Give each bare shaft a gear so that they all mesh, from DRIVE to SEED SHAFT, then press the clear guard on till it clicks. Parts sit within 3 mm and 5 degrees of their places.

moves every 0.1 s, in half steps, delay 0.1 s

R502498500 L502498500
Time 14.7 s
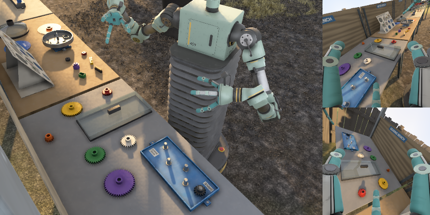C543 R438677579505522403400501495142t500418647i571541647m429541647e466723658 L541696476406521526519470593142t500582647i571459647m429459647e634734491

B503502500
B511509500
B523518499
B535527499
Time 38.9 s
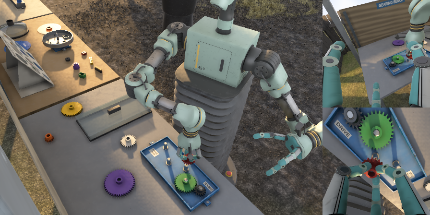C543 R530742426500600500415500553016t500479645i506504645m481510646e477681472 L595696394407521469464470588142t500582647i571459647m429459647e663733459

R498506502t499513494i496499498m515484490
Rt499513494
Rt499515493i496498498m516484489
Rt499515493
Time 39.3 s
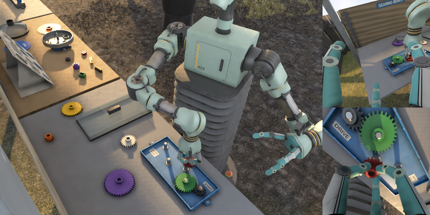C543 R530745425500600500415500553017t500478646i506504645m481510646e478683472 L594695394407521469464470588142t500582647i571459647m429459647e663733459

R498498502
R492498501502502498500
R488500498503506496500
R486500498505508495500
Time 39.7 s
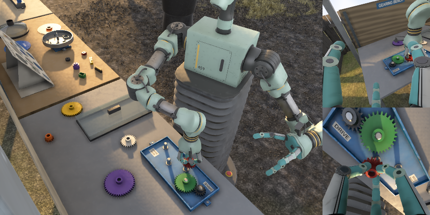C543 R530745425500600500415500553017t500479646i507504645m481510646e478683472 L594696394407521469464470588142t500582647i571459647m429459647e663733459

R486502498505508495500t499515493m517484488
R486500498505508495500
R488502498505506495500
R492504499
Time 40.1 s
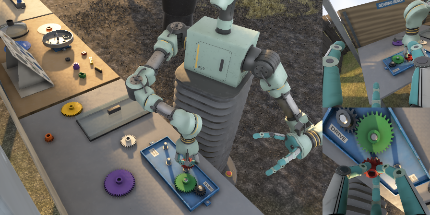C543 R528746424503600503417501556017t500479646i507504645m482510646e477684473 L594696394407521469464470588142t500582647i571459647m429459647e663733459

R496508501
R498510502
R499512504
R500512502
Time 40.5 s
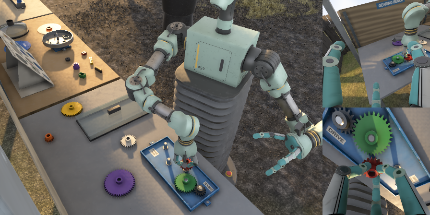C543 R527747424505600504418501558017t500479646i507504645m482511645e477685473 L594696394407521469464470588142t500582647i571459647m429459647e663733459

R499512504e508518499
R500512502
R500512502
R500512502
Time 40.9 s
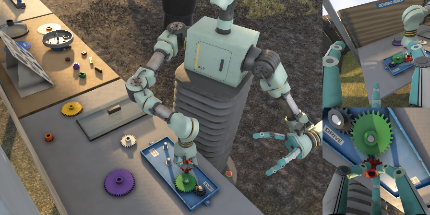C543 R527749424505600504418501558017t500479646i507504645m482511645e477687474 L594696394407521469464470588142t500582647i571459647m429459647e663733459

R500512502
R500512502
R500512502
R500512502
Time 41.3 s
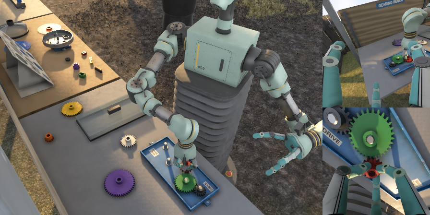C543 R527751424505600504418501558017t500479646i507504645m482511645e477689474 L594696394407521469464470588142t500582647i571459647m429459647e663733459

R500512502t499517492i494497497m518482487
R498512502498502500500t499518491i491496495m520480485
R498510502t499517492i494498497m518481487
Rt499518491i492496495m518481486
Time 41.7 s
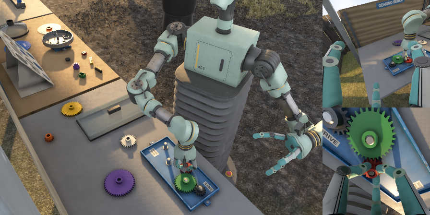C543 R527754424505600504418501558017t500479645i507504645m482511645e478690474 L594696394407521469464470588142t500582647i571459647m429459647e663733459

R498502502500502500500t499520489i490495494m520480484
Rt499520489
Rt499520490i491496495
Rt499518491
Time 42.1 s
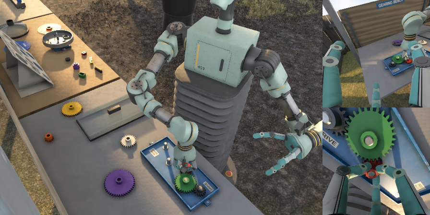C543 R527755424505600504419502558016t500479645i506504645m482511645e478691474 L594696394407521469464470588142t500582647i571459647m429459647e663733459

Rt499514494i494497497m516484489
R500498502t500505498i498499499m506494497
R500496502t500499500i501500500m499500500
Rt500498500i502501500m498501500
Rt500497500i503502500m498501500
R499496504t500496500i504502500m497501500
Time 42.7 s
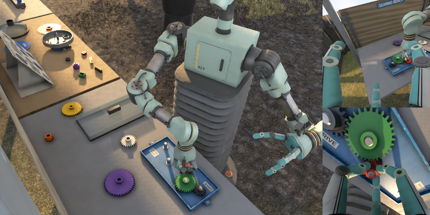C543 R527754424505600504419502559021t500477646i507505645m479512646e478691474 L594696394407521469464470588142t500582647i571459647m429459647e663733459

R499490504t500494500i513507501m495503500
R499470504498500502500t500496500i514508501
R495446507496500501500t500499501i512507502m498501501
R476426521483500503500i507504501m501500501
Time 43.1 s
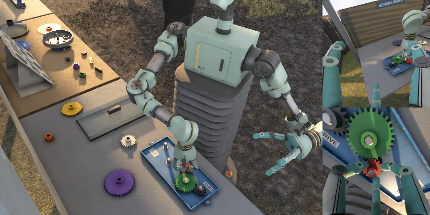C543 R527753424504600504419501559037t500471646i519511646m475515646e478690474 L594696394407521469464470588142t500582647i571459647m429459647e663733459

R453420539471500505500
R428430555460500508500m501499500
R414446567454500511500e385488585
R403460575452502510500
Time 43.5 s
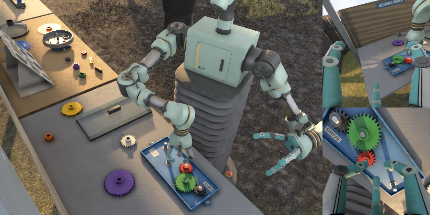C543 R520742428501599489419508558039t500472647i524514647m476514647e467684479 L594696394407521469464470588142t500582647i571459647m429459647e663733459

R398470581453502513500
R391480584461502514500
R385488587473500516500
R380494588488500514500
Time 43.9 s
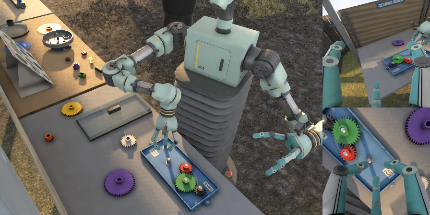C543 R504737440494594465419516556039t500472647i524514647m476514647e450683495 L594696394407521469464470588142t500582647i571459647m429459647e663733459

R378498588498502514500
R376500587506502515500
R376500587508502515500
R376500587510502516500
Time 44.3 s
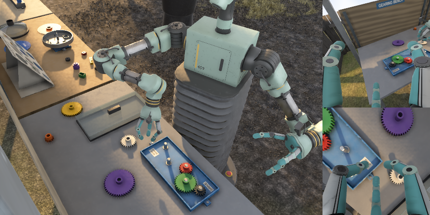C543 R485737453487592463418511556039t500472647i524514647m476514647e437680514 L594696394407521469464470588142t500582647i571459647m429459647e663733459

R376500587510504514500
R376500587510504514500
R376500587510504514500
R376500587510502514500
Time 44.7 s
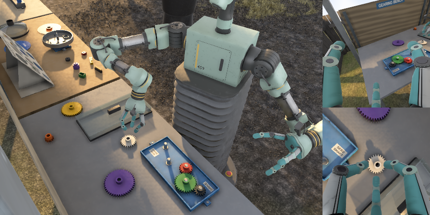C543 R465737466479592468418502558039t500472647i524514647m476514647e430676533 L594696394407521469464470588142t500582647i571459647m429459647e663733459

R376500587510502514500
R376500587510502514500
R376500587510502512500
R376500587510504512500
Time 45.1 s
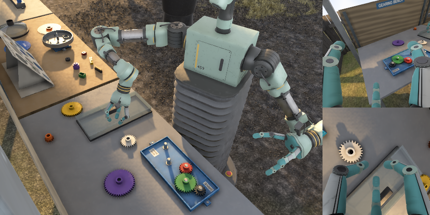C543 R446738480472592473419493558039t500472647i524514647m476514647e428673554 L594695394407521469464470588142t500582647i571459647m429459647e663733459

R377500585510504512500
R377500585510504512500
R377500585511502510500
R377502585513502510500
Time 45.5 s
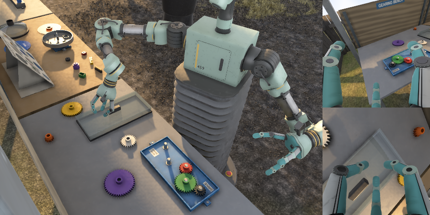C543 R427738493467592479421485559039t500472647i524514647m476514647e430671571 L594695394407521469464470588142t500582647i571459647m429459647e663733459

R377504585515502508500
R379508586515504510500
R379512586513504508500
R381518584511502510500
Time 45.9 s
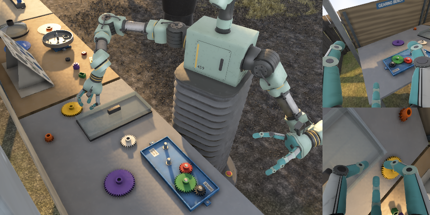C543 R407739506462591486422477559039t500472647i524514647m476514647e433670582 L594695394407521469464470588142t500582647i571459647m429459647e663733459

R388520579507502507500
R406520568505500507500
R427516553
R456508533501500504500
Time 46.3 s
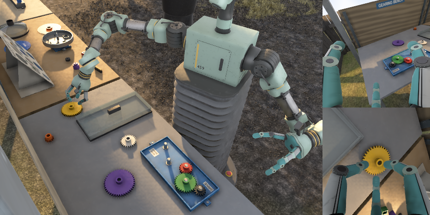C543 R390743518459591490424472558039t500472647i524514647m476514647e435670588 L594695394407521469464470588142t500582647i571459647m429459647e663733459

hold
R495498507
hold
hold
R496506499502500490500
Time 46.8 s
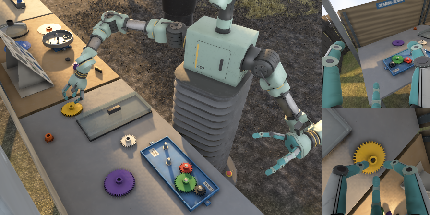C543 R386744521458590490424471558039t500472647i524514647m476514647e436670590 L594695394407521469464470588142t500582647i571459647m429459647e663733459

R490516496503500480500
R485522494507500467500
R481526493509500457500
R481526493512500451500
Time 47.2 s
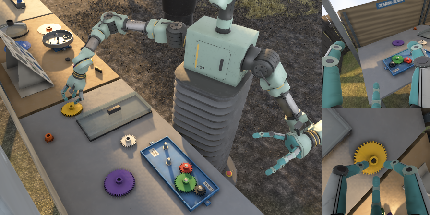C543 R385746521465593492422476558039t500472647i524514647m476514647e435670587 L594695394407521469464470588142t500582647i571459647m429459647e663733459

R483528493510500451500
R487530492509500457500
R491532494505500466500t500503500i498499500m503499500
R494534497504500478500t500505499i494496498m507496498
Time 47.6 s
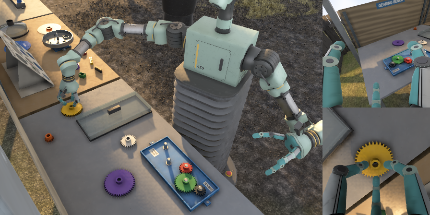C543 R382751520490599497418493557039t500472647i524514647m476514647e431672574 L594695394407521469464470588142t500582647i571459647m429459647e663733459

R498534500t500502500i498499500m502499500
R500524500t500506498i492495497m508496497
R502514500t500499501i501501501m498501501
Ri502501501m498501501
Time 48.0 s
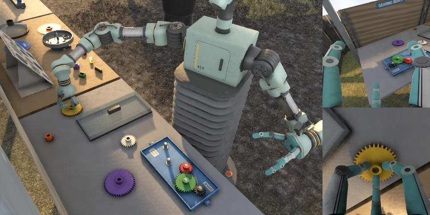C543 R382757519500600499418500557030t500476646i520511646m480511646e430675567 L594695394407521469464470588142t500582647i571459647m429459647e663733459

Ri499500501
Rt500499500i497498500
hold
Ri496498500
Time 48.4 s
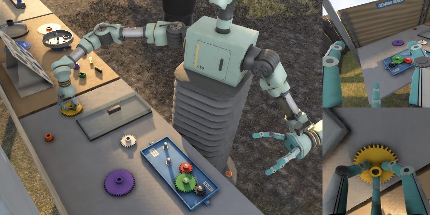C543 R382757519500600499418500557031t500475647i518511646m479512647e430676567 L594695394407521469464470588142t500582647i571459647m429459647e663733459

Ri497498500
Ri496498500
Rt500504499i496498498m505497498
Rt500512496i488493493m514492494
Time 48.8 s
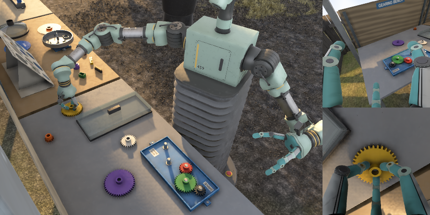C543 R382757519500600499418500557028t500475647i515509646m479512647e430676567 L594695394407521469464470588142t500582647i571459647m429459647e663733459

Rt500518492i481489487m522487488
Rt500514493i483490489m519489489
R502492502i484491490
R502470502t500513494
